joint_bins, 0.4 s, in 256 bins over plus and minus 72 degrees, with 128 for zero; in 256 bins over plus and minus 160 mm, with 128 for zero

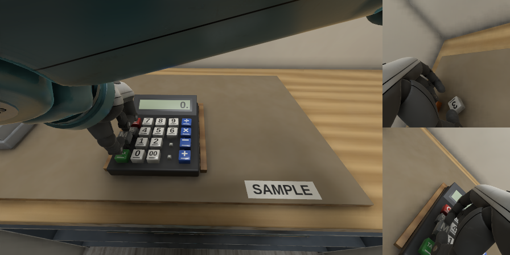R joints 148 -14 -87 99 88 -87 104, 404 163 922, 0 0 -100, 98 19 0, 7, tips 18 30 107, 18 61 108, 6 45 63. L joints 139 81 -100 97 61 -95 70, 550 564 894, 0 0 -100, -50 -87 0, 22, tips 17 -21 106, 17 -72 108, 7 -44 74. Torso joints 85. Base. Head 11 47. Camera 257 15 1132, 67 13 -73, 19 -98 0

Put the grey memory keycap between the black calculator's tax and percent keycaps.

126 127 126 130 125 129 130 0 128 128 128 128 128 128 128 128 128 128 128 128 128 128 128 128 58 128 128 128 128 128 128 128 128 128 128 128 128 128 128 128
